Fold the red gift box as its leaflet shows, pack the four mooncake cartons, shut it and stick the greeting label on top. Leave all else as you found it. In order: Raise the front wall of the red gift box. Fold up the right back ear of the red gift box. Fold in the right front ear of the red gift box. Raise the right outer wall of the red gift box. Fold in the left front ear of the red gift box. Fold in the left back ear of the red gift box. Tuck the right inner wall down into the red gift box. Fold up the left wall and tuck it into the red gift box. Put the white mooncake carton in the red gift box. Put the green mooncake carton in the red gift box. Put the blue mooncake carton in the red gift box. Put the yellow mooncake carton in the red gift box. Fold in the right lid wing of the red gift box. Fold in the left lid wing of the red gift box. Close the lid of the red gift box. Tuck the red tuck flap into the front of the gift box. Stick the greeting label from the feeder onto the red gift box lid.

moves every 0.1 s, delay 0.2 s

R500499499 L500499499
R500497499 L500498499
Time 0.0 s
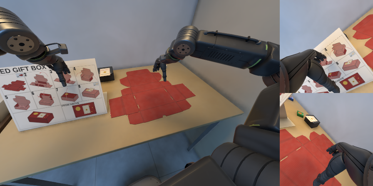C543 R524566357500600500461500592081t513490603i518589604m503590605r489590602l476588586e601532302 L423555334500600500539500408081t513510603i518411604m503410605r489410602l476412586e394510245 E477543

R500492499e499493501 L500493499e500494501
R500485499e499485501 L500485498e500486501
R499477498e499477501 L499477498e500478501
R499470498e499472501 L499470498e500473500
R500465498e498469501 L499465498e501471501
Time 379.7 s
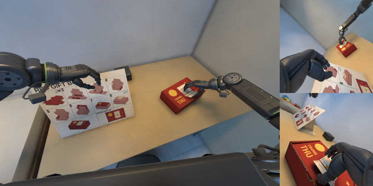C552 R577620343466594499419471551057t510503603i518572605m504572605r489572602l477574592e620574262 L455570314527594520424534445013t512473604i517448605m504448605r490447602l477445592e371559247 E494552

R497501496505497487500
R497501497504497487500t501501500
R498499503501497486500
R498497511497498486500
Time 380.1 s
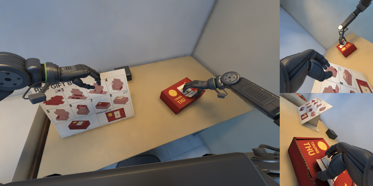C552 R576620342482598504413482546053t512506605i518572605m504572605r489572602l477574592e622571261 L455570314527594520424534445013t512473604i517448605m504448605r490447602l477445592e371559247 E494552

R499498516495500486500
R500501516494500487500
R500507510496500491500
R499509505
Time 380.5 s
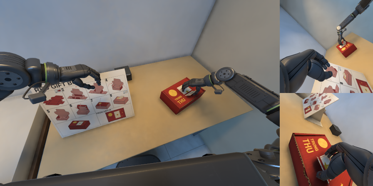C552 R576620346497600501410497544053t513507604i518572605m504572605r489572602l477574592e620573265 L455570314527594520424534445013t512473604i517448605m504448605r490447602l477445592e371559247 E494552

R497501505
R494492508
R490492514
R488497517
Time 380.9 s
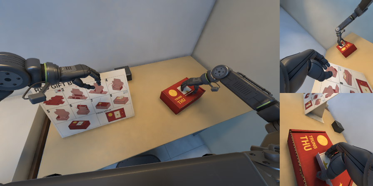C552 R576622348503600498410503544052t513507604i518572605m504571605r489572602l477574592e617576270 L455570314528594520424534445013t512473604i517448605m504448605r490447602l477445592e371559247 E494552

R489505514
R493508508
R497497503
R501483499
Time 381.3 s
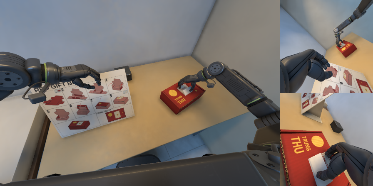C552 R573621353503600498410503544053t513507604i518572605m504572605r489572602l477574592e614578274 L455570314528594520424534445013t512473604i517448605m504448605r490447602l477445592e371559247 E494552

R508471496502500503500
R516464492504500507500
R524463487506500512500
R530465485507500515500
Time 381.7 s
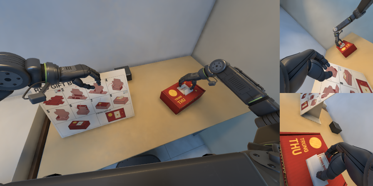C552 R574616353501600499410501544053t513506604i518572605m504572605r489572602l477574592e614578275 L455570314528594520424534445013t512473604i517448605m504448605r490447602l477445592e371559247 E494552

R533467484508500517500
R533469485508500517500
R523477490506500512500e511480480
R513486494e506486490
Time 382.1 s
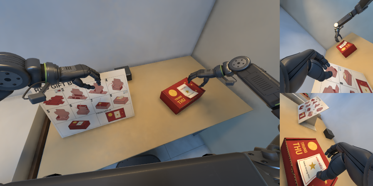C552 R582605349485599507412483544053t513506604i518572605m504572605r489572602l477574592e620571267 L455570314528594520424534445013t512473604i517448605m504448605r490447602l477445592e371559247 E494552

hold
hold
hold
hold
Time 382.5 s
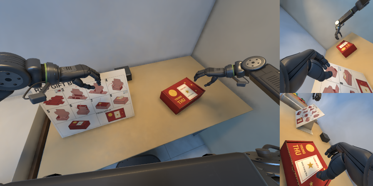C552 R587601348477597511413474543053t513506604i518572605m504572605r489572602l477574592e623565262 L455570314528594520424534445013t512473604i517448605m504448605r490447602l477445592e371559247 E494552

hold
hold
hold
hold
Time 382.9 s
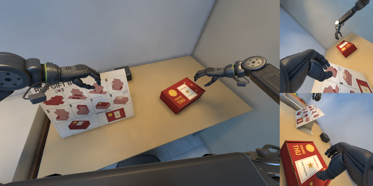C552 R587600348477597511413474543053t513506604i518572605m504572605r489572602l477574592e623565261 L455570314528594520424534445013t512473604i517448605m504448605r490447602l477445592e371559247 E494552

hold
hold
hold
hold
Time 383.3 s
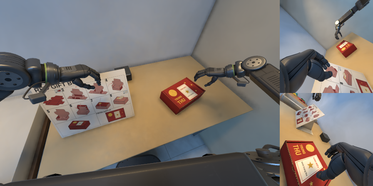C552 R587600348477597511413474543053t513506604i518572605m504572605r489572602l477574592e623565261 L455570314528594520424534445013t512473604i517448605m504448605r490447602l477445592e371559247 E494552

done
